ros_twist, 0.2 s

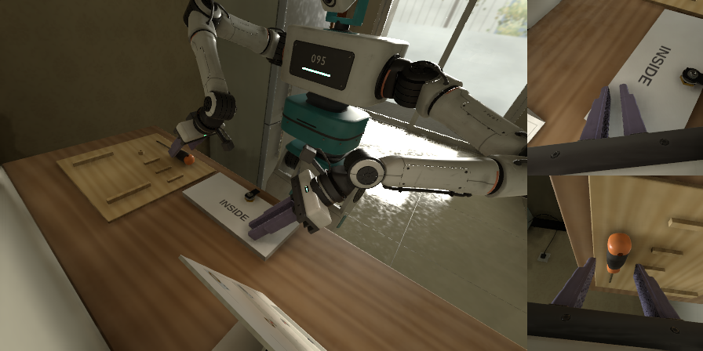R 471 -215 50, 9 -67 -74, 99 13 0, 62. L 502 172 38, 51 -48 -71, -69 -73 0, 16. Base. Camera 773 419 438, -61 -55 -57, -72 68 11

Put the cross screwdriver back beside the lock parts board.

right_twist: {linear: {x: -0.006, y: 0.045, z: 0.144}, angular: {x: 0.02, y: -0.01, z: 0.00}}
right_gripper: {position: 0.068}
left_twist: {linear: {x: -0.011, y: 0.011, z: 0.089}, angular: {x: -0.01, y: 0.00, z: 0.00}}
left_gripper: {position: 0.027}
cmd_vel: {linear: {x: 0.000, y: 0.000}, angular: {z: 0.00}}
